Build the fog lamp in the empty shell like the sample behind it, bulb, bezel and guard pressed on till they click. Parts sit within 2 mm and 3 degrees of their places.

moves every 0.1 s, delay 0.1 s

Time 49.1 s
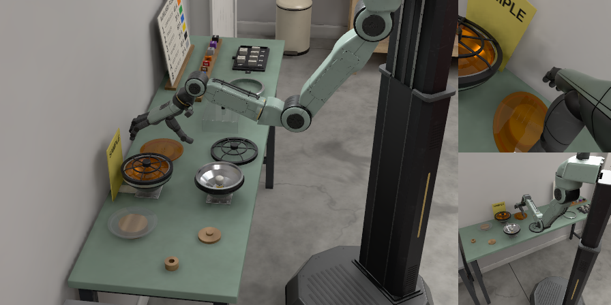C534 R439836775498600500401498513115t519456626i528656626m505656626r484656622e553800759

R500502500
R500510500
R500518500
R500520500
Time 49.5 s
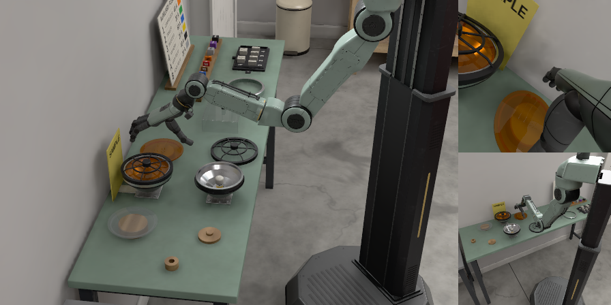C534 R439839775498600500401498513115t519456626i528656626m505656626r484656622e553800759

R500516500
R501512500
R501509500
hold
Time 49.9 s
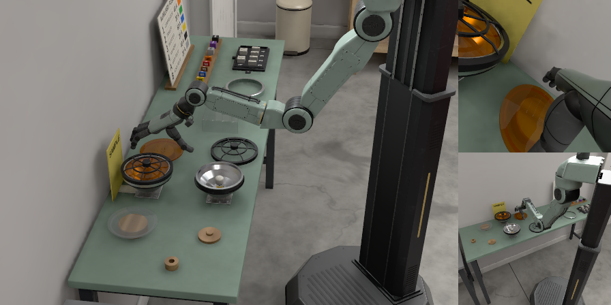C534 R439846775498600500401498513115t519456626i528656626m505656626r484656622e554801759

R500501500
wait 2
R500501500t501502501i500498502m500498502r500498502
R499502500t501506504i500494505m500495505r500495505
R499502500500499500500t500508508i500491508m500491508r500492508
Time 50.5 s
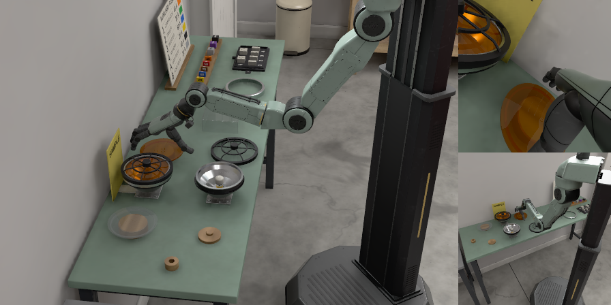C534 R439847775498600500401498513115t519456626i528655626m505656627r484656622e554801759

R499502500t500511510i500489510m500489510r500490510
Rt500512509i500489510m500489510r500489510
Rt500508507i500489509m500489509r500489509
Rt500499500i500489508m500489508r500489508
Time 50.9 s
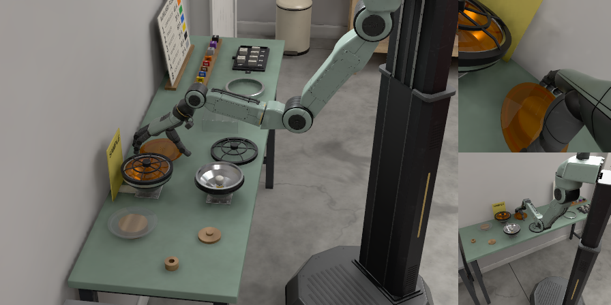C534 R439848775498600500401498512115t520466635i528644637m505644638r484645634e554801759

Rt500500499i499497501m500499499r500495503
Rt500502499i499497499
Rt500508503i499495501m500499499r500499500
Rt498506503i500492504m500495503r500496503
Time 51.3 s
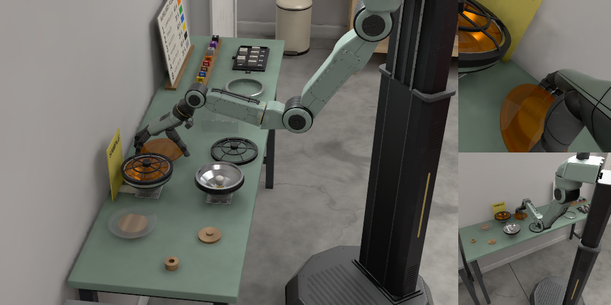C534 R438848775498600500401498512115t521470638i527639640m505640641r484636640e554801759

Ri500491505m500493503r500497501
Rt498505502i500490504r500496501
Rt498506502r500495502
Ri499490504r500497501
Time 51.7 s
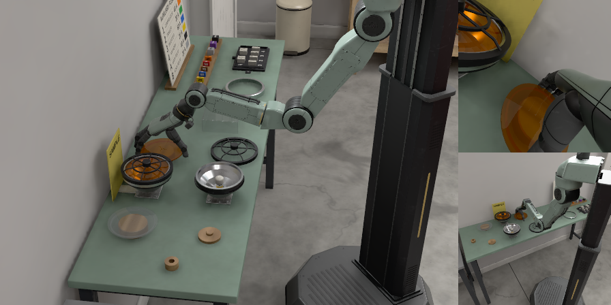C534 R438847775498600500401498512115t521474639i528639641m505639642r483635640e554801759

Rt497506503m501494502r501496501
Rt497507503i499489505r501495502
hold
Rt498509503i499488504r501496502
R500498500t498510503i499488504m501493501r501494502
R500492500
R500481499t497512504i499487505r501493502
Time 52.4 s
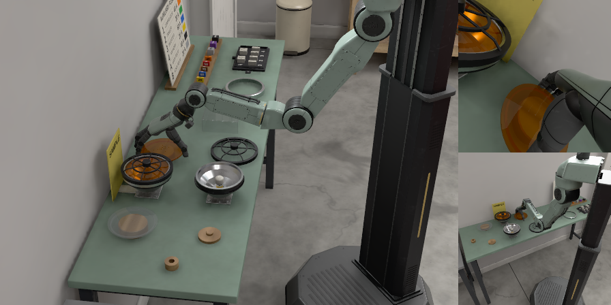C534 R439847775498600500401498512115t520474640i528638641m505639642r484635641e554801759

R502469498500499501500
R507459493500497501500t496513505i499486506m501492502
R513455486499495500500
R521461476499494499500t497515505i499485505r501493502
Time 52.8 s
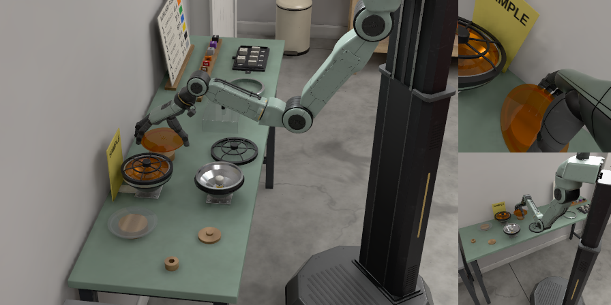C534 R441833773497600500400497509115t519473640i528638642m505638642r484634641e554801759

R528471469500494499500
R532482463500493500500t499518506i499485505
R535489461499493500500
R536493460499492499500t498519506i498484505m501491502r501492503
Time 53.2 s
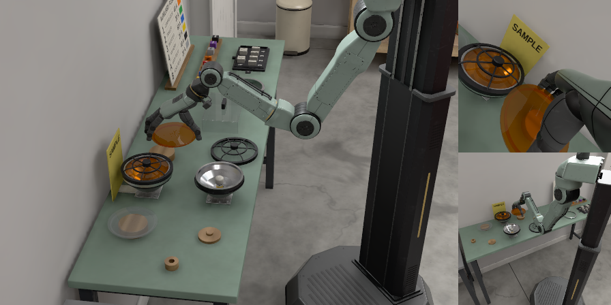C534 R453822759496600500400496499115t520473640i528638642m505638642r484634641e560804755

R536494460499492499500
R536495460499492499500t498520507i498483506
R536495460499492500500r501491503
R536496460499493500500
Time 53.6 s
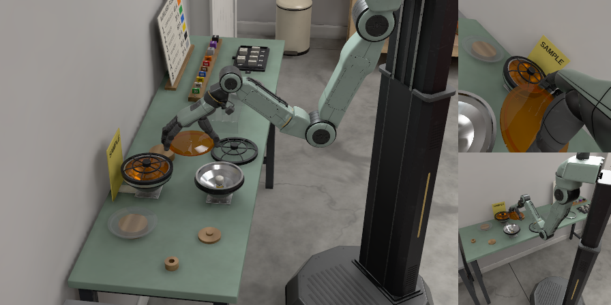C534 R468820741496600499401496488115t520473640i528637642m505638642r484634642e571809750

R536498459499493499500
R536501460499494499500
R534505462499495499500
R526512471499496500500t497521506i498485505r501491503
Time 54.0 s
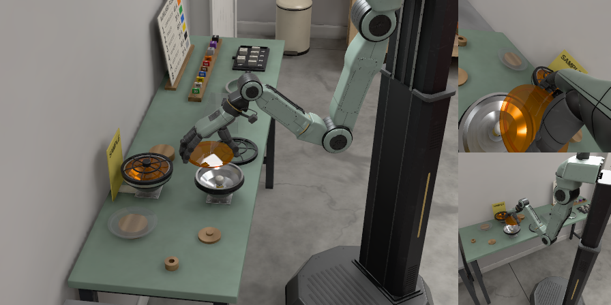C534 R484820724496600498402496479115t520472640i528637642m505637643r484633642e583813747

R516516482
R507511492500499499500
hold
Rt495519506i499484505
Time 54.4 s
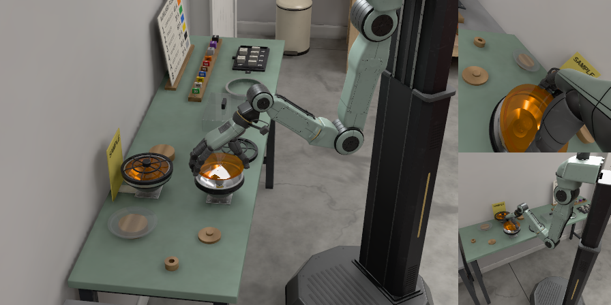C534 R490825717496600498403496476115t521473640i528637642m505638643r483633642e591814746

R500499500
R501500500t494516505i499486505m501493501
R500505500t494512504i498488504m501494501r502491503
R499510499501500499500t495510503i498490504m501495501
